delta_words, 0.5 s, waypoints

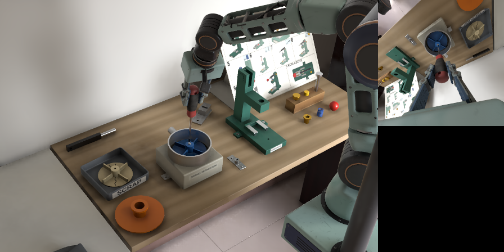R 41 898 1248, -13 93 35, -94 0 -33, 32. Base. Camera 1949, 2 63 78, 100 -3 0

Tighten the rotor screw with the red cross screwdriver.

R right 4 up 1 away 6 ccw 46 tipright 1 close 32 B500500500
